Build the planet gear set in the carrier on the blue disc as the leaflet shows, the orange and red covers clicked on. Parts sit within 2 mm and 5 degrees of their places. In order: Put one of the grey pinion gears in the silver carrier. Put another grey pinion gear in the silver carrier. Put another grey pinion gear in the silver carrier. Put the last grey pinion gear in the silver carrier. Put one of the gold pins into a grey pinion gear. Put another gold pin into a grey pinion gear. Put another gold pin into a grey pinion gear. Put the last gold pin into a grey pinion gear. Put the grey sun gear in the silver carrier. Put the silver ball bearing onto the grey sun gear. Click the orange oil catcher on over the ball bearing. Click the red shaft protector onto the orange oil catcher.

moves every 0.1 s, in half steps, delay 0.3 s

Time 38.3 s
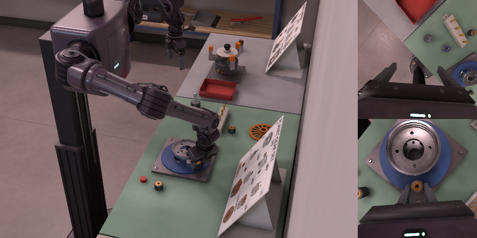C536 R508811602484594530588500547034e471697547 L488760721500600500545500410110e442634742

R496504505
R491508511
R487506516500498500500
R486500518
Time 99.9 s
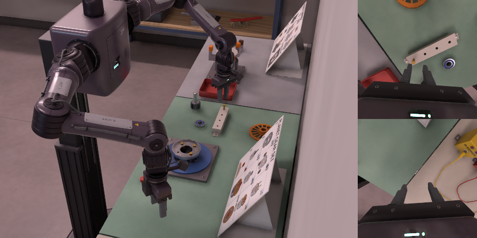C536 R474774509500600500544500410056e405679503 L542799704499600500425500434028e493686739

hold
hold
hold
L498498499
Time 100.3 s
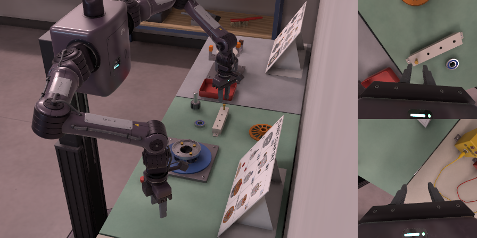C536 R474774509500600500544500410056e405679503 L542799704500600500425500434028e493686738

L496498498
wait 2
L498498499
hold
L502508501
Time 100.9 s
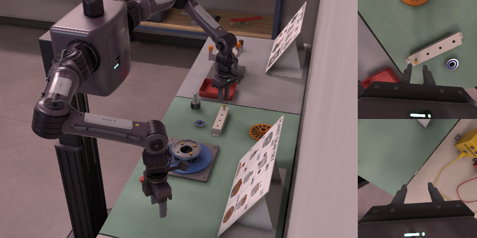C536 R474774509500600500544500410056e405679503 L542799704500600500425500434028e493686738

L507524503
L507532503
L504532502
L500522500
hold
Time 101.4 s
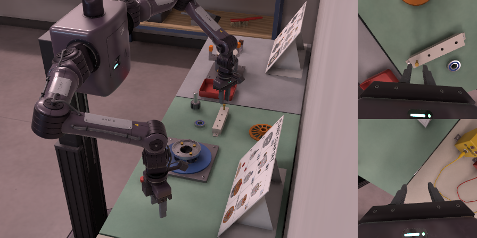C536 R474774509500600500544500410056e405679503 L543804704500600500425500434028e495688736

hold
L496498500498500499478
hold
hold
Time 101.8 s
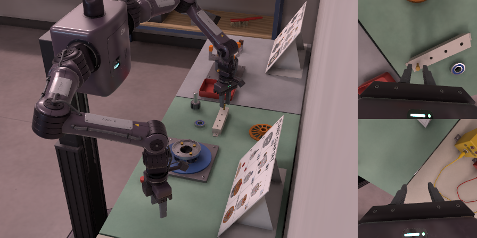C536 R474774509500600500544500410056e405679503 L544807704500600500425500434028e496689735

hold
hold
hold
hold
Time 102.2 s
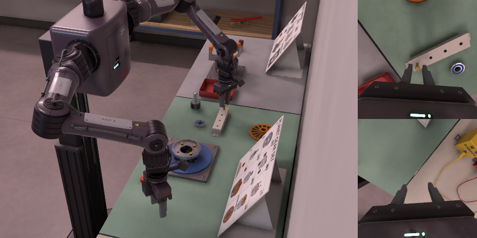C536 R474774509500600500544500410056e405679503 L544807704500600499425499434012e495689735

hold
L499478502
L498454499
L495438496501498498500
L488434487503494499500e491474511
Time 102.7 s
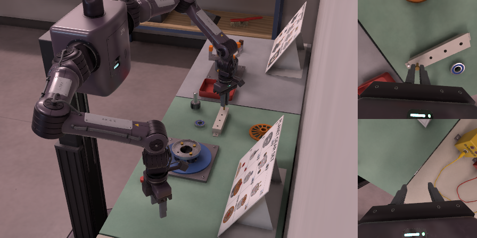C536 R474774509500600500544500410056e405679503 L544804704500600499425499434011e495688736

L474448463502484501500
L460470440499474502500
L451484424499468502500
L445488413500466500500
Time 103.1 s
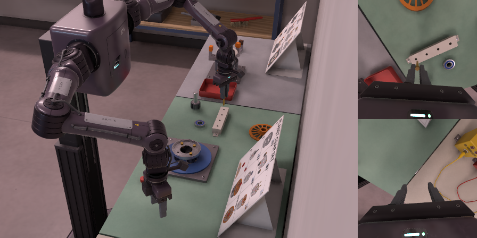C536 R474774509500600500544500410056e405679503 L540792698500600500431500428011e492683740

L443488412500464500500
L441488411500462500500e533498466
L441488411500462500500
L443488412500462500500
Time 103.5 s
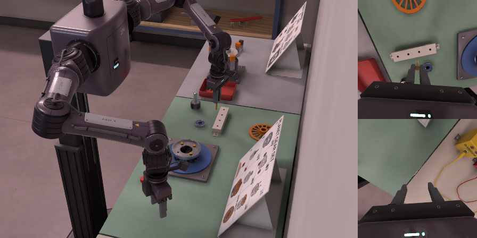C536 R474774509500600500544500410056e405679503 L530790682500600500449500414011e495684737

L443488412499462502500
L443488412499464502500
L442488414500464500500
L442488414498462499500e537508420
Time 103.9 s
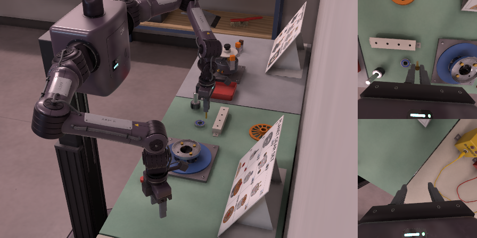C536 R474774509500600500544500410056e405679503 L517787662500600500476500403011e503685726

L442488414498462499500
L443488412500462500500
L442488414500462500500e527496397
L444488415500462500500e521488392
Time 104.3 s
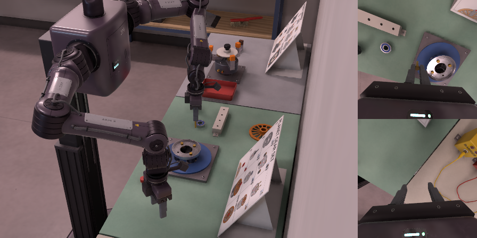C536 R474774509500600500544500410056e405679503 L505785642500600500504500400011e511687710

L451490424500466500500e511484399
L458496440499472502500e503492419
L472514463497476501500e498506447
L485536483498478499500e497526471
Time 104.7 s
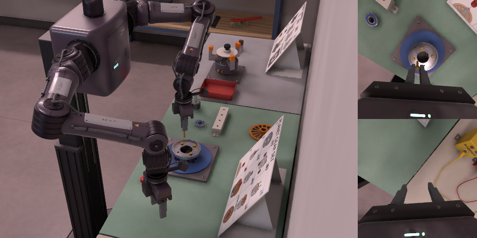C536 R474775508500600500544500410056e405679503 L492782621500600501533501406011e515686687

L494544498498486499500e496530483
L497540501498494499500e497528492
L499524502500498500500e498518495
Le500502496
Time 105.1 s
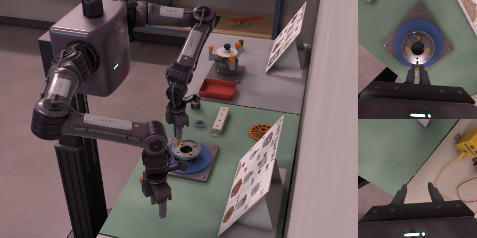C536 R474774509500600500544500410056e405679503 L489789617500600500545500411011e515690680

hold
hold
hold
hold
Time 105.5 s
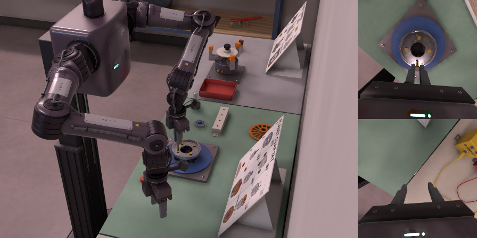C536 R474774508500600500544500410056e405679503 L489792617500600500546500411011e514691679

L500500504
L500500506
hold
hold
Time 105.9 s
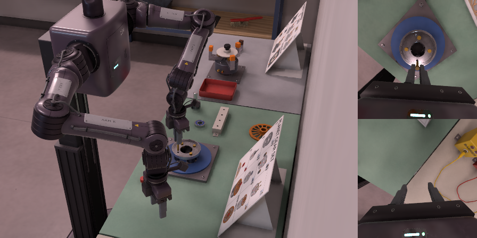C536 R474774509500600500544500410056e405679503 L489792617500600500546500411011e514691679

hold
L499506502
L499514502
L499516502
L498516504
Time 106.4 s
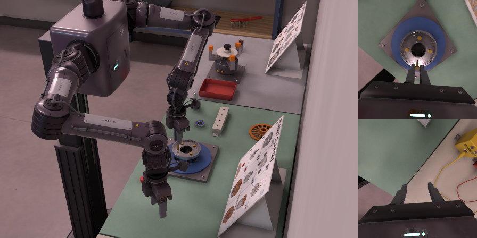C536 R474774509500600500544500410056e405679503 L489792618500600500546500411011e514692679

L498518504
L499524502498498499500
L499530502
L499532502
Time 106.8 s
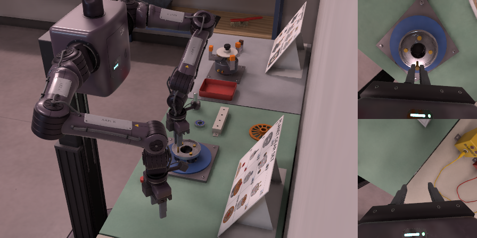C536 R474774508500600500544500410056e405679503 L489796618500600500546500411011e514694679

L498528504
L498520504
L499510502
hold
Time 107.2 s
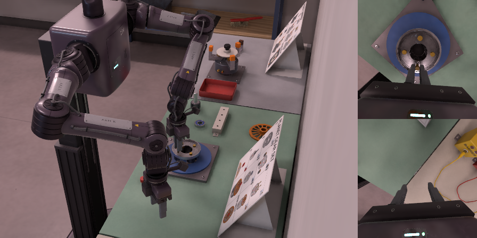C536 R474774509500600500544500410056e405679503 L489803618500600500547500412011e513698678

hold
L499500502500500500510
L499500502500500500507
hold
hold
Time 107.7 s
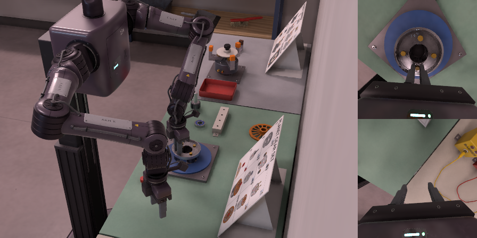C536 R474774509500600500544500410056e405679503 L489805618500600500547500411011e513699678

hold
L498498504
hold
hold
hold
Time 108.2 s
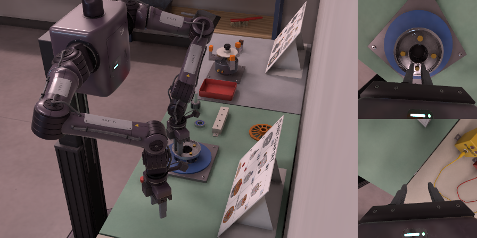C536 R474774509500600500544500410056e405679503 L490805618500600500547500411018e513699678

hold
hold
L497498501
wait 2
L499500502
hold
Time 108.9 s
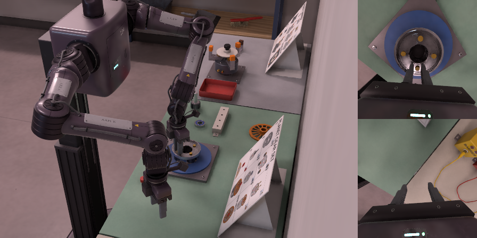C536 R474774509500600500544500410056e405679503 L489805618500600500547500412018e513699678

L499496502
L498476504
L498454504500500500527
L499442508
L500442515
L505460541
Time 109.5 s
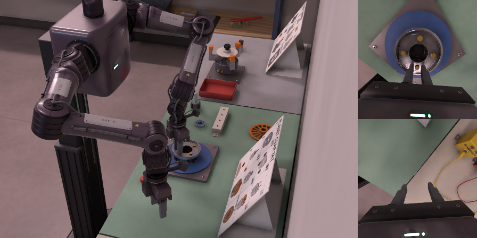C536 R474774509500600500544500410056e405679503 L489801618500600500547500411018e514696679

L510482571e501476561
L513494594500502500500
L516496610
L516496615
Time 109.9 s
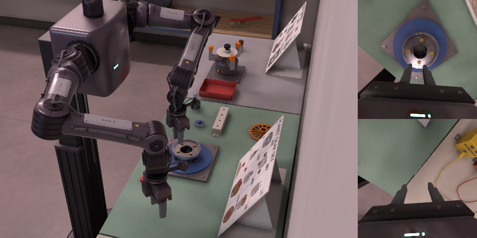C536 R474775508500600500544500410056e405679503 L491791626500600500547500411045e515690688

L517496613
L517496613e452478612
L515496612
L514496609e422498613
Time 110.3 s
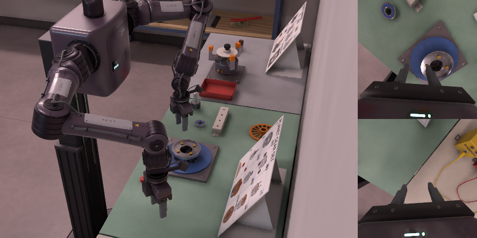C536 R474774509500600500544500410056e405679503 L494790647500600500546500411045e509687714

L515496612500502500500e405504610
L516496615
L517496613
L517496613
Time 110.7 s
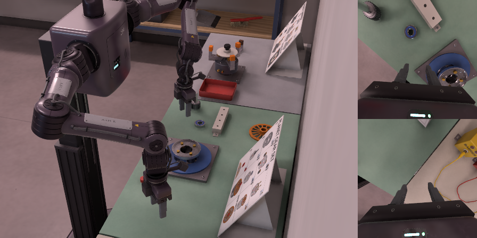C536 R474774509500600500544500410056e405679503 L498790671500600500545500411045e491685740

L516496610
L516496604
L513498594
L508508570
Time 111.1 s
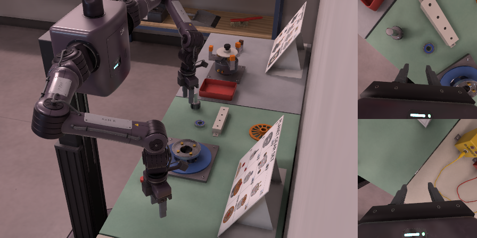C536 R474774509500600500544500410056e405679503 L502789696500600499545499411045e467686755

L506518543
L502514520
L500504506
hold
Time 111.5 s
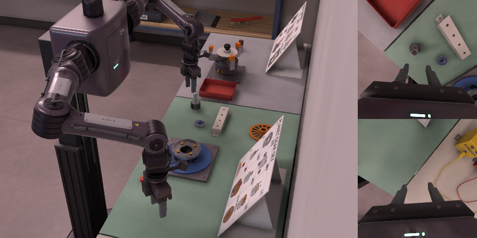C536 R474774509500600500544500410056e405679503 L505790714500600499545499411045e456686758

hold
hold
hold
L498498499
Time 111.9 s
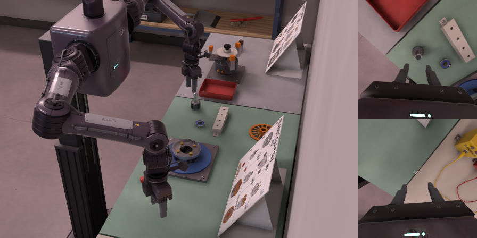C536 R474774509500600500544500410056e405679503 L505791715500600500545500411045e456686758

L499498497
hold
L498500499500502500500
hold
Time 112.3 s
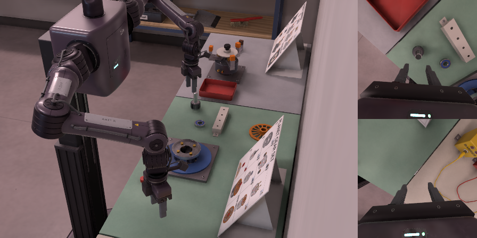C536 R474774509500600500544500410056e405679503 L505791715500600500545500411045e456686758

hold
L512508507
L524518514
L524534514
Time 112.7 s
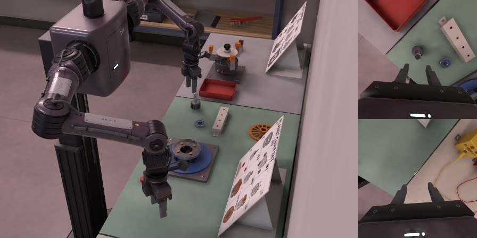C536 R474774509500600500544500410056e405679503 L505791715500600500544500410045e456686758

L516546509
L507544505
L501532503
L496516500
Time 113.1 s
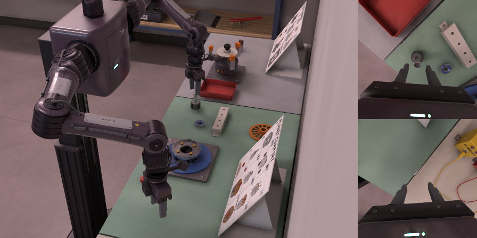C536 R474774509500600500544500410056e405679503 L510799717499600500544500410045e463686756

hold
hold
L499498502501500498464
hold
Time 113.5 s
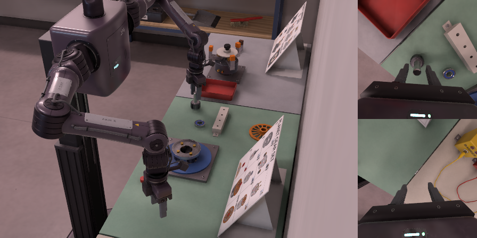C536 R474774509500600500544500410056e405679503 L510803718500600500544500410045e466686755

hold
hold
hold
hold
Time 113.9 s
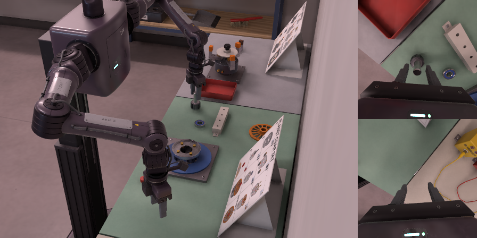C536 R474774509500600500544500410056e405679503 L511803718500600500544500410031e466686755

hold
hold
L497476497
L495454487
L493450458
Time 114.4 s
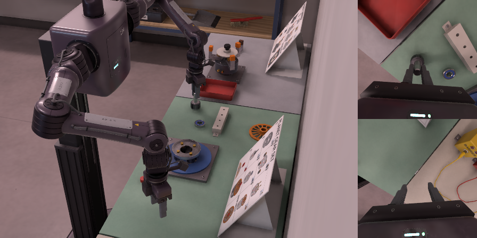C536 R474774509500600500544500410056e405679503 L511803718500600500544500410019e466686755

L488456428
L487462404
L486468391
L483474387
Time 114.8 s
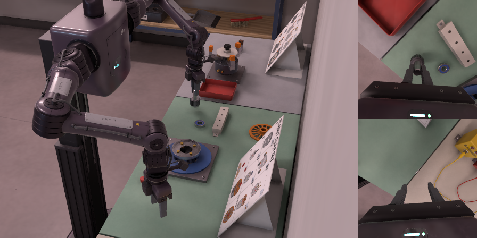C536 R474774509500600500544500410056e405679503 L509794709501600500544500410019e466686756

L483474387
L483472387
L482472391e591494425
L483472389
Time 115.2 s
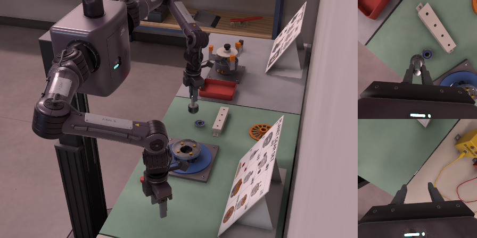C536 R474774509500600500544500410056e405679503 L506789685500600500544500410019e482686747

L484472390
L483474389
L484472390e562496391
L484472392e553474381
